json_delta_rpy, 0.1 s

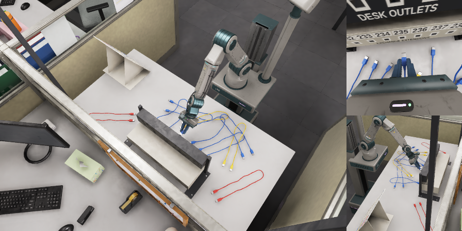R 601 -37 98, 53 -1 -85, -3 -100 -1, 13. Base. Camera 1088 348 1431, -35 -33 -88, -63 77 -4

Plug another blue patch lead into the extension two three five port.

{"arm": {"position": {"x": 8.6, "y": -0.2, "z": -1.9}, "grip": 0.00}}
